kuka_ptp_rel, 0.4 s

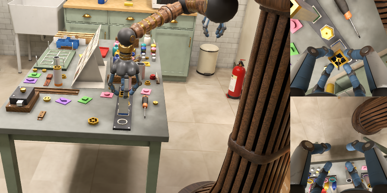R joints 68 80 -88 129 83 -98 -30, 525 -301 307, 0 0 -100, 0 100 0, 69, tips 0 -45 179, 44 0 179, 0 44 179, -44 0 179. L joints -36 81 115 130 -66 -77 -38, 441 411 135, 0 0 -100, -49 -87 0, 48, tips 0 34 178, 33 0 178, 0 -34 178, -34 0 178. Torso joints 518. Base. Camera -679 1238 872, 67 -57 -48, -62 -78 6

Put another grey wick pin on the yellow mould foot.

R: PTP_REL {A1 -0.06, A2 0.01, A3 0.00, A4 -0.03, A5 0.01, A6 -0.01, A7 0.03}
R: GRIP(69.0)
L: PTP_REL {A1 -0.34, A2 1.47, A3 -2.63, A4 1.62, A5 -2.64, A6 -1.43, A7 -0.20}
L: GRIP(53.3)
L: SET_thumb({thumb_x 0.0, thumb_y 2.3, thumb_z 1.1})
L: SET_index({index_x 2.3, index_y 0.1, index_z 0.6})
L: SET_middle({middle_x 0.0, middle_y -2.6, middle_z 1.1})
L: SET_ring({ring_x -3.1, ring_y 0.0, ring_z 0.7})
